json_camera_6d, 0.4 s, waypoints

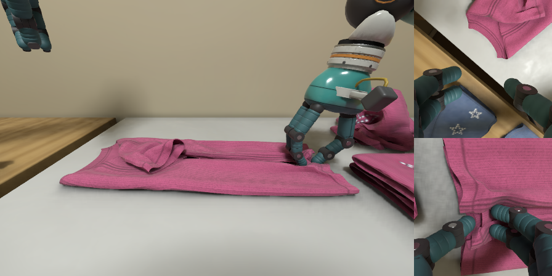R 183 34 310, -17 91 38, -99 -16 -6, 15, tips 0 -17 145, 12 16 147, -12 14 147. L -243 -140 241, 0 92 40, 64 31 -70, 45, tips 0 32 145, 12 -31 147, -12 -31 146. Base. Head 0 23. Camera 171, 0 -92 -39
{"right": {"position": [0.183, 0.034, 0.310], "rotation": [-0.005, 0.383, -0.924, -0.985, -0.159, -0.061], "gripper": 0.015, "thumb": [0.000, -0.017, 0.145], "index": [0.012, 0.016, 0.147], "middle": [-0.012, 0.014, 0.147]}, "left": {"position": [-0.243, -0.140, 0.241], "rotation": [0.767, -0.260, 0.586, 0.641, 0.305, -0.704], "gripper": 0.045, "thumb": [0.000, 0.032, 0.145], "index": [0.012, -0.031, 0.147], "middle": [-0.012, -0.031, 0.146]}, "base": [0.000, 0.000, 0.000], "head": [-0.001, 0.398]}

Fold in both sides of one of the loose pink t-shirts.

{"right": {"position": [0.177, 0.037, 0.311], "rotation": [-0.004, 0.379, -0.925, -0.985, -0.162, -0.062], "gripper": 0.000, "thumb": [0.000, -0.009, 0.146], "index": [0.012, 0.007, 0.147], "middle": [-0.012, 0.005, 0.147]}, "left": {"position": [-0.243, -0.140, 0.241], "rotation": [0.767, -0.260, 0.586, 0.641, 0.305, -0.704], "gripper": 0.045, "thumb": [0.000, 0.032, 0.146], "index": [0.012, -0.032, 0.146], "middle": [-0.012, -0.031, 0.147]}, "base": [0.000, 0.000, 0.000], "head": [-0.001, 0.399]}
